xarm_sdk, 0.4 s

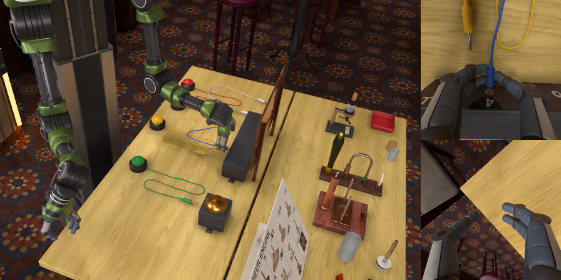R 502 -399 122, 0 0 -100, 0 100 0, 40, tips 0 -29 145, 12 28 147, -12 28 147. L 418 364 46, 0 0 -100, -48 88 0, 9, tips 0 13 143, 12 -14 145, -12 -13 145. Base. Camera 1408 -619 1277, -56 51 -65, 63 77 7
right.set_servo_cartesian([502.3, -398.8, 122.0, 180.0, 0.2, 179.9])
right.set_gripper_position(268)
right.move_thumb(0.0, -28.9, 145.5)
right.move_index(11.5, 27.9, 146.7)
right.move_middle(-11.5, 27.9, 146.7)
left.set_servo_cartesian([418.1, 364.0, 46.3, 179.9, -0.2, -151.6])
left.set_gripper_position(62)
left.move_thumb(0.0, 12.7, 142.7)
left.move_index(11.5, -13.8, 145.2)
left.move_middle(-11.5, -13.3, 145.0)
base.move(0.0, 0.0, 0.0)

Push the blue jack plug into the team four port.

right.set_servo_cartesian([502.0, -399.2, 121.8, 180.0, 0.2, 179.9])
right.set_gripper_position(270)
right.move_thumb(0.0, -29.0, 145.0)
right.move_index(11.5, 28.0, 146.2)
right.move_middle(-11.5, 28.0, 146.2)
left.set_servo_cartesian([443.8, 379.5, 47.2, 179.9, -0.2, -151.6])
left.set_gripper_position(0)
left.move_thumb(0.0, -12.4, 128.2)
left.move_index(11.5, 8.6, 134.2)
left.move_middle(-11.5, 8.7, 134.5)
base.move(-0.3, -0.2, 0.0)
